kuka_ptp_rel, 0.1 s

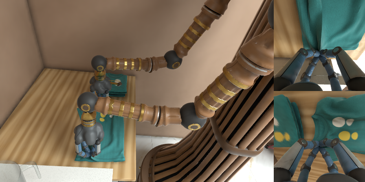R joints 2 16 -25 81 -3 -98 -27, 636 -122 66, 2 -17 -99, 66 74 -12, 4, tips 0 -13 176, 13 -2 175, -2 11 175, -14 2 176. L joints -44 11 47 89 -18 -97 50, 592 255 59, -3 17 -98, -58 -80 -13, 6, tips 0 14 175, 11 -1 174, -1 -11 175, -9 2 173. Torso joints 588. Camera 415 692 827, 1 -77 -63, -99 -10 12

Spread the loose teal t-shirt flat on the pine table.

R: PTP_REL {A1 0.22, A2 -0.45, A3 0.03, A4 1.26, A5 -0.21, A6 -0.82, A7 -0.27}
R: GRIP(0.0)
L: PTP_REL {A1 -0.60, A2 -0.61, A3 -0.21, A4 1.54, A5 0.42, A6 -1.25, A7 0.46}
L: GRIP(0.0)
